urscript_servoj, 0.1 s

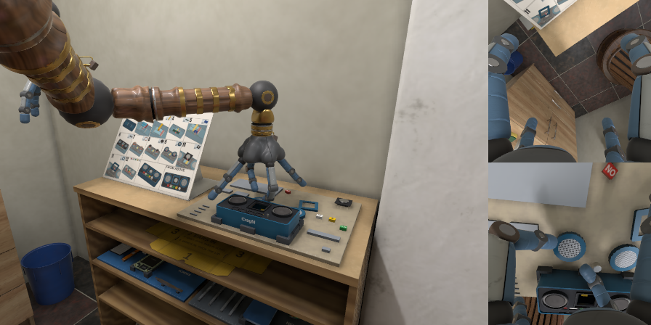R joints -40 65 90 97 115 93 -94, 687 -327 43, 1 0 -100, -78 -62 0, 58, tips 0 -39 170, 144 0 159, 0 39 170, -146 0 158. L joints 61 99 -91 116 -82 85 -35, 609 297 262, 0 0 -100, 0 -100 0, 195, tips 0 110 179, 110 0 179, 0 -110 179, -110 0 179. Torso joints 411. Camera -52 -509 373, 91 29 -29, 30 -95 1
servoj([-0.7065, 1.1405, 1.5653, 1.6920, 2.0074, 1.6213, -1.6434]) # right
rq_move(179) # right
set_thumb([0.000, -0.039, 0.170]) # right
set_index([0.144, 0.000, 0.159]) # right
set_middle([0.000, 0.039, 0.170]) # right
set_ring([-0.146, 0.000, 0.158]) # right
servoj([1.0613, 1.7307, -1.5926, 2.0230, -1.4395, 1.4812, -0.6162]) # left
rq_move(0) # left
set_thumb([0.000, 0.110, 0.179]) # left
set_index([0.110, 0.000, 0.179]) # left
set_middle([0.000, -0.110, 0.179]) # left
set_ring([-0.110, 0.000, 0.179]) # left
set_torso([0.411])

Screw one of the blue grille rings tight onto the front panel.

servoj([-0.7058, 1.1341, 1.5737, 1.6833, 2.0165, 1.6106, -1.6361]) # right
set_index([0.147, 0.000, 0.157]) # right
servoj([1.0605, 1.7306, -1.5928, 2.0218, -1.4393, 1.4814, -0.6166]) # left
